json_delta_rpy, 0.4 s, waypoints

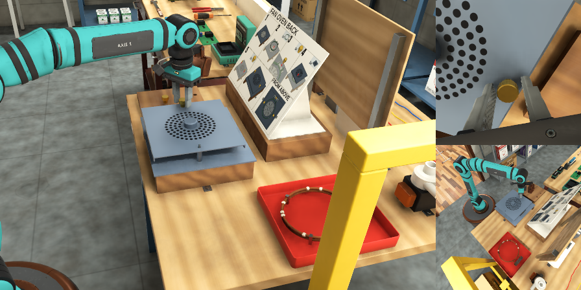R 744 -47 984, 0 0 -100, -19 98 0, 34. Camera 26 -944 1649, 57 58 -59, 73 -68 3

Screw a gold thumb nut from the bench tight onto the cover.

{"arm": {"position": {"x": 0.0, "y": -0.3, "z": 0.3}, "rotation": {"roll": 0.4, "pitch": 0.0, "yaw": 62.0}}}
